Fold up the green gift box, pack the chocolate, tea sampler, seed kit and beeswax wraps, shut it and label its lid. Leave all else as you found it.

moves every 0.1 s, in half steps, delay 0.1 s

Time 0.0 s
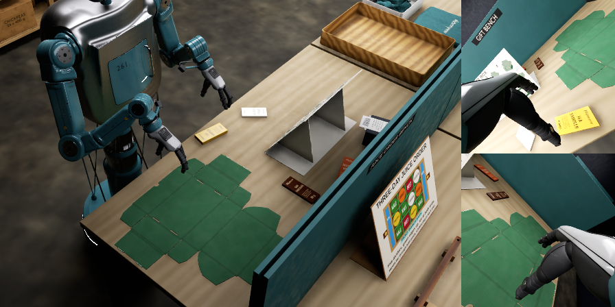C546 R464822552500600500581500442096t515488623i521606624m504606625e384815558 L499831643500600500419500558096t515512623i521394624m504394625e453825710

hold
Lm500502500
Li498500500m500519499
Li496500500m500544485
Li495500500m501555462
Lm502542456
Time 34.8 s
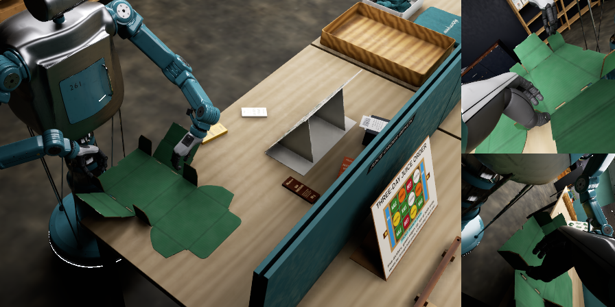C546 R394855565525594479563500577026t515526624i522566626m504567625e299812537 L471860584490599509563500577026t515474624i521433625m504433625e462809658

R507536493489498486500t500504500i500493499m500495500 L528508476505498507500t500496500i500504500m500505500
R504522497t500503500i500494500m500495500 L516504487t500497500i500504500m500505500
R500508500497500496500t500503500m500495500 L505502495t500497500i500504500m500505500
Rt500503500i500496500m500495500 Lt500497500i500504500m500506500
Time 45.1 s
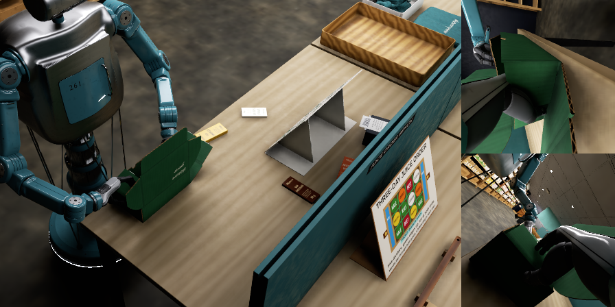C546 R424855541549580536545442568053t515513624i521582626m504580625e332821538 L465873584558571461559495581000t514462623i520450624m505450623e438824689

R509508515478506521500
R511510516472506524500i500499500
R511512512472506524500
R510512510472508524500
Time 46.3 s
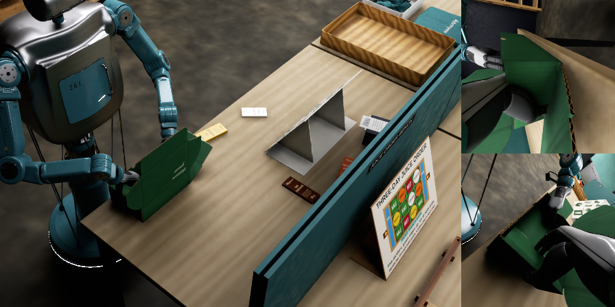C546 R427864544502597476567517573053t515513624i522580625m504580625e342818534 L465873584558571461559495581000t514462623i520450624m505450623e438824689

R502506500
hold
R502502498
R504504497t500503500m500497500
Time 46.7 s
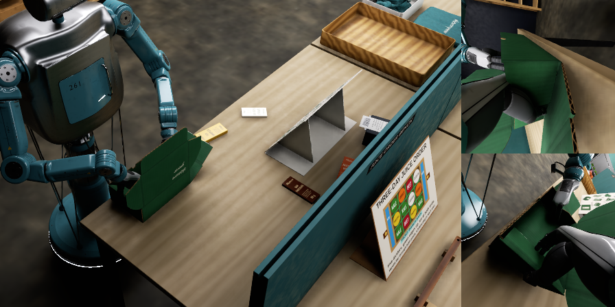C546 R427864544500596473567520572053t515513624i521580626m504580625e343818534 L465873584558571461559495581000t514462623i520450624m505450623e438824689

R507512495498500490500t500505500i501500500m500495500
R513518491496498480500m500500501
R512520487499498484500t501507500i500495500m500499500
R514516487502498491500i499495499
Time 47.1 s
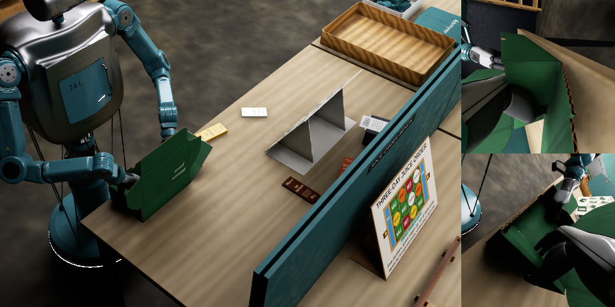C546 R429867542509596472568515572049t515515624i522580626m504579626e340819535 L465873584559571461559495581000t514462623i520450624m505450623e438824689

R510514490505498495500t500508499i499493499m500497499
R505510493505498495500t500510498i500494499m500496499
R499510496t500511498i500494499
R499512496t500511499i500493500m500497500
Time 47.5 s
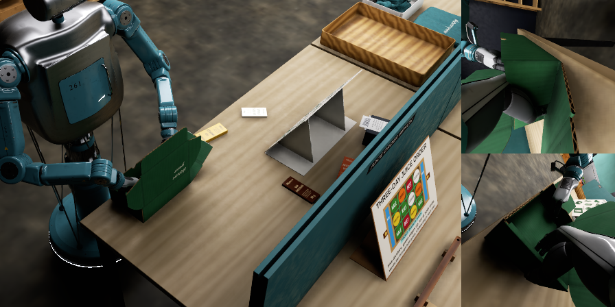C546 R429869541512596475567510573041t515519624i521576625m504575624e339819534 L465873584559571462559495581000t514462623i520450624m505450623e438824689

R502512498t501511499i500492500m500497500
R500510498t501512498i500492499m500497500
R500510498t501513498i500492499m500495500
R500510498t501514497i499492498m500495499
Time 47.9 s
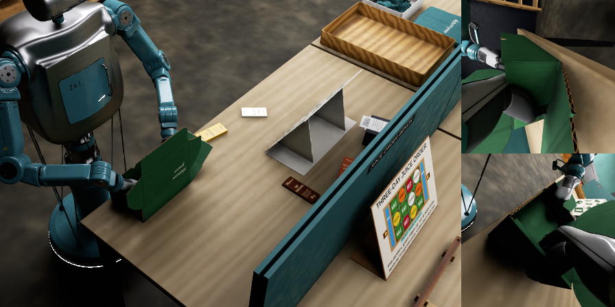C546 R429870540512596475567511573031t515525623i521570625m504571624e338819534 L465873584559571462559495581000t514462623i520450624m505450623e438824689

R500506498t502514497i499492498m500495499
R500502498t502515496i499491498m500496499
R499502496504498497500t502515496i500490498m500496499
R497500496507498495500t502515496i500489498m500495499
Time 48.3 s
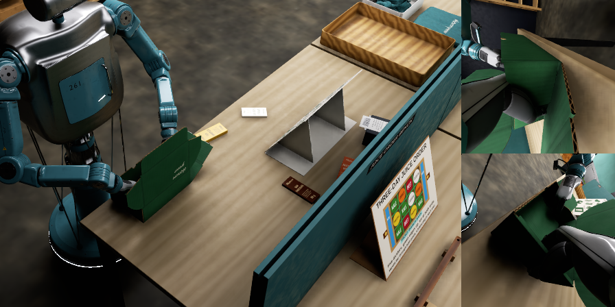C546 R428871539513596476567509574025t514529623i521568625m504568624e337819534 L466873584558571462559495581000t514462623i520450624m505450623e438824689

R495500495509498492500t502516496i500488497
R495502495509496492500t502516496i500487497m500494499
R495502493511496492500t503517496i499485496m501492498
R495500493514494489500t503517495i499484495m501491497
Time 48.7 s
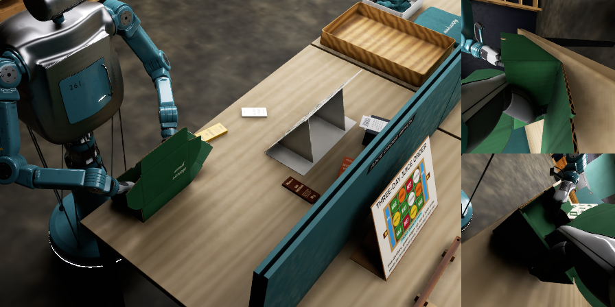C546 R427870538520596483566500575022t515532623i521568625m504568625e334819533 L466873584558571461559496581000t514462623i520450624m505450623e438824689

R495502493516494489500t503518494i499482494m501490496
R495502493516494489500t503518494i500482494m500490496
R497502496511496492500
Rt503517494i499484495m500491497
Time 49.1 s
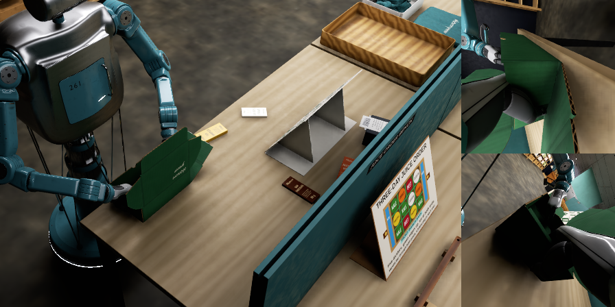C546 R426870537528596493562487577009t515538621i521561624m504562623e332818533 L466873584558571461559495581000t514462623i520450624m505450623e438824689

Rt503517494i499485495m500492498
Rt503517493m500493498
R503500504500500500500t503519492i499487495m500493498
R503498504491502498500t504521491i499485494m500492497
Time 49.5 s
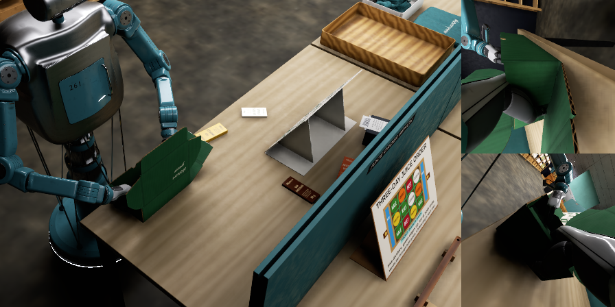C546 R426870537528596493562487577004t515539622i521558624m504559623e331818533 L466873584558572461559495581000t514462623i520450624m505450623e438824689

R504496507476506494500t503519493i499487495
R502494508468508492500t503516495i500489496m500494498
R502492508465510491500t503514495i500491497m501495498
R504496507467508486500t503512496i500492498
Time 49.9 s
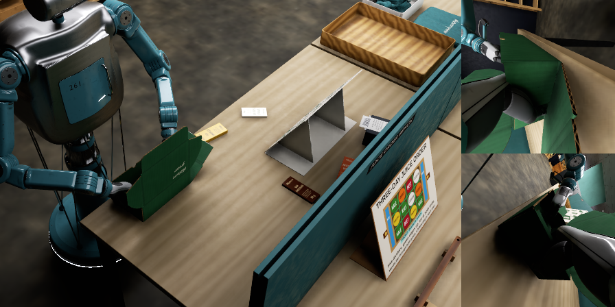C546 R426869537532590472566500575005t515538623i521557624m504559624e326820535 L466873584558571461559496581000t514462623i520450624m505450623e438824689

R501502506469504480500t502511496i499493498m500495498
R501508506473502475500t502511496i499494498m500496498
R501512504472502473500t501511496i500495498
R501514504480502480500t501510496i500496498m500497498
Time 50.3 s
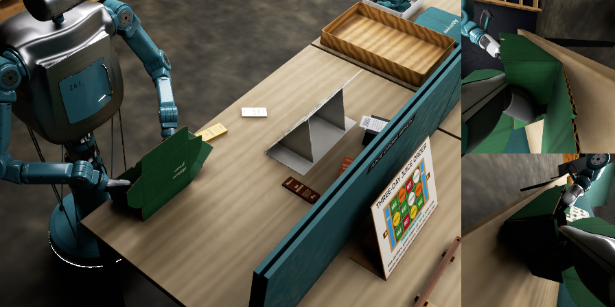C546 R426870538545576453569504573005t515537623i521556624m504558624e319823542 L466873584558572461559496581000t514462623i520450624m505450623e439824689

R502520502487502488500
R502522502t502512496i500495498m500496498
R502524502i500496499m500497499
R502526500
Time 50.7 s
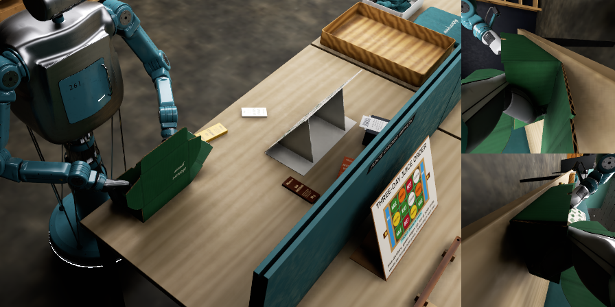C546 R427871538548571449570504572006t514536623i521555623m504557623e318824545 L466873584558571462559495581000t514462623i520450624m505450623e438824689

Ri499495499m500499501
hold
hold
Rm500498499
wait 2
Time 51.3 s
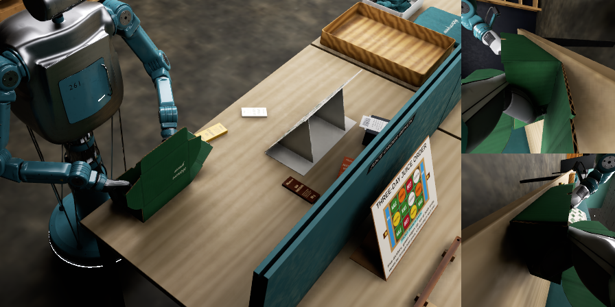C546 R426871538548572449570504572006t513536623i520555624m504556624e318824545 L466873584558571462559495581000t514462623i520450624m505450623e438824689

R502524498t503511497i500497499m501500500
R502526498t503509498i500499499
R502528498t502507499m500501501
R502530498t502506498i501500500
Rt502506498
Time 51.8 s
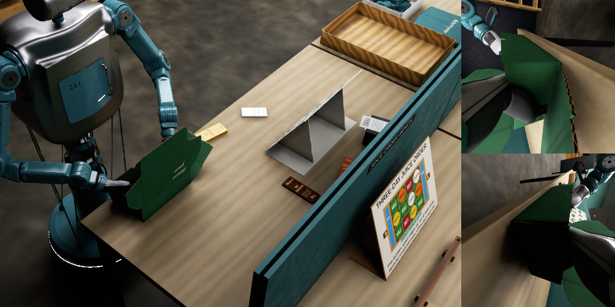C546 R427872538548572450570504572007t513535624i521555623m504557625e318824545 L466873584558571462559495581000t514462623i520450624m505450623e438824689

R500528498t502505499i500501501
Rm500501500
hold
Rt503504499 Lt506466482i499519489m500511495
R499524496t503513496i500495498m500497499 L501518504t502483494i499510496m500505498
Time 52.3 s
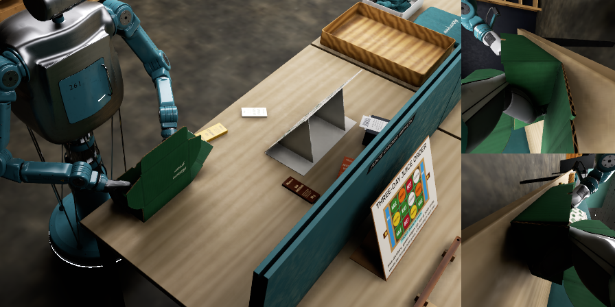C546 R427872538547573450570504572008t513535624i521557625m504558625e319824545 L466873584558572462559495581000t514462623i520450624m505450623e438824689

R499518496496500499500t504523491i499488495m500494497 L498510502t500501500i501500500m501500500
R499512496496500501500t505529487i499484493m500492496 L498502500i501499500m501499500
R499506496498500500500i499484493 L498494498t500501500i501498500m500498500
R501504496t506528487i500483492m501492496 L491476506500502502500t500501500i500498500m500498500e496498511
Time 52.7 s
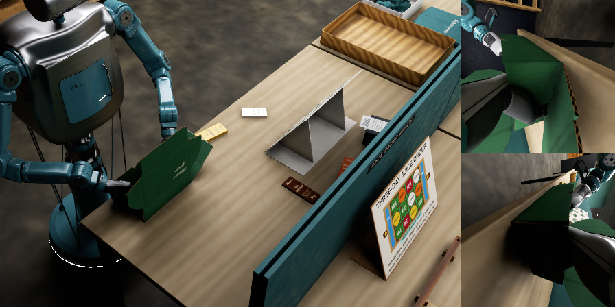C546 R427872538546574450570505572004t513537623i520556624m504557624e319824544 L465872584558572462559495581001t514464624i521448624m505448623e438824690

L483454518504502511500t500502500i500497500m500497500
Rm501491496 L478442525505504517500t501509500i500489501m500489501
Rt504528487 L479440527508504519500t501514500i500483501m499483501
L489440529507504523500t501517501i500479501m499480502
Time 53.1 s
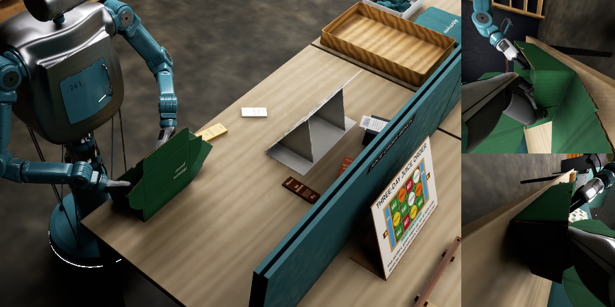C546 R427872538547573450570504572004t515537623i525555624m505557624e319824544 L461861589550579464561498579019t515472624i521438625m505438624e442821694

L503442534503502526500t500515501i500482501m499482501
L523450542500500531500i500489500e538460535
L542462547496498533500
L554466548494496534500i500498500
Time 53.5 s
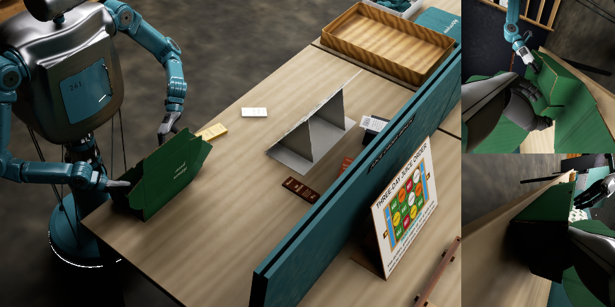C546 R427872538547572450570504572004t515537623i525555624m505557624e319824544 L464851598531588464561511579051t515486625i521421625m504420625e450813702

L559466549492494532500i500499500
L559468549493494534500
L557468550493496534500
R492508491 L542482538490494531500
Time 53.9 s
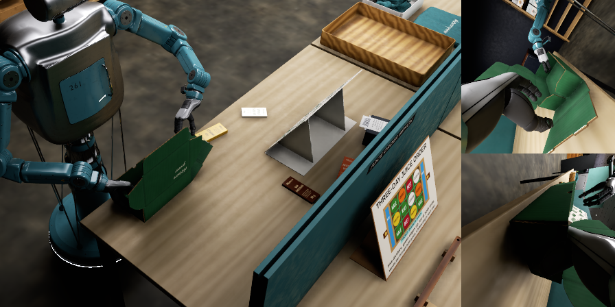C546 R427872538547572450570504572004t515537623i525555624m505557624e319824544 L476843609510591460553529580052t515487625i521420625m504420625e454804709

R484506481 L521506522486492523500
R476506474 L506522511485492519500
R476508470t504528486i494482491 L501524506485492519500
R476508472 L503524505485492519500
